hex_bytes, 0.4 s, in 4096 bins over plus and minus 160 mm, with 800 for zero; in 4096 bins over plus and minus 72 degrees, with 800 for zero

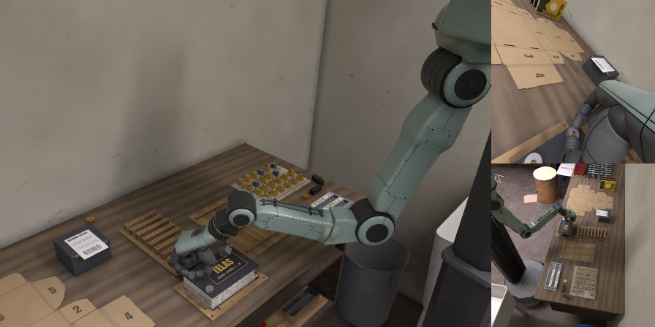R -116 848 906, -1 100 -1, -97 -1 22, 5, tips 22 39 128, 24 71 131, 8 54 76, -14 52 68. Base. Camera 899, 2 48 88, 100 -3 0

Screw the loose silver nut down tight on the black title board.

8017E180280B7FEB2AFFF800800800800800800800800800800800800800800800
